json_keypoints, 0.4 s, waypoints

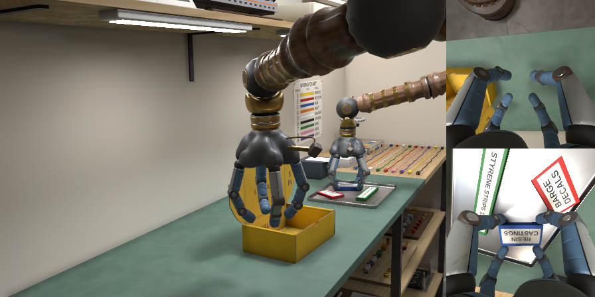R 740 -525 26, 0 0 -100, 92 -39 0, 92, tips 0 -56 179, 56 0 179, 0 56 179, -56 0 179. L 639 329 168, 0 -5 -100, -64 77 -4, 60, tips 0 40 179, 40 0 179, 0 -40 179, -40 0 179. Base. Camera 202 1202 472, 52 -84 -17, -85 -53 -3
{"right": {"points": [740.5, -524.5, 146.5, 688.5, -502.7, 26.6, 792.1, -546.5, 26.4], "thumb": [0.0, -56.3, 179.1], "index": [56.5, -0.2, 179.0], "middle": [-0.4, 55.8, 178.9], "ring": [-56.4, 0.4, 178.5]}, "left": {"points": [639.5, 334.7, 287.5, 613.3, 359.4, 166.1, 664.9, 297.7, 169.2], "thumb": [0.0, 39.9, 178.7], "index": [40.1, 0.2, 178.8], "middle": [0.3, -40.1, 178.9], "ring": [-40.1, 0.3, 178.7]}, "base": [0.0, 0.0, 0.000]}

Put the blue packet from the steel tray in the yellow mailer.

{"right": {"points": [740.1, -524.7, 144.7, 692.5, -505.0, 24.6, 787.6, -545.2, 24.7], "thumb": [0.0, -50.3, 179.1], "index": [51.5, -0.2, 179.0], "middle": [-0.4, 50.8, 178.9], "ring": [-52.4, 0.4, 178.5]}, "left": {"points": [639.4, 335.7, 287.4, 613.3, 360.1, 166.0, 664.8, 298.5, 169.1], "thumb": [0.0, 40.0, 178.7], "index": [40.4, -0.4, 179.2], "middle": [0.5, -39.9, 178.9], "ring": [-40.0, -0.1, 178.9]}, "base": [0.1, 0.2, 0.001]}
